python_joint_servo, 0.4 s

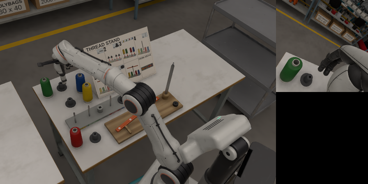R joints 3 33 64 -37 61 21, 819 -88 898, -2 1 -100, 85 -53 -2, 66, tips 21 23 177, 34 110 178, 9 110 178, -14 57 93, -30 56 84. Torso joints 312. Base. Camera -15 523 1890, 34 -58 -74, -81 -58 8
arm.servo_j([0.058, 0.577, 1.125, -0.653, 1.057, 0.362])
arm.gripper.move(0.066)
arm.move_thumb(0.021, 0.023, 0.177)
arm.move_index(0.034, 0.110, 0.178)
arm.move_middle(0.009, 0.110, 0.178)
arm.move_ring(-0.014, 0.057, 0.093)
arm.move_little(-0.030, 0.056, 0.084)
torso.move(0.312)
base.move(0.000, 0.000, 0.000)

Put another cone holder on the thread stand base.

arm.servo_j([0.076, 0.720, 0.993, -0.605, 1.001, 0.323])
arm.move_ring(-0.015, 0.058, 0.093)
arm.move_little(-0.030, 0.056, 0.083)
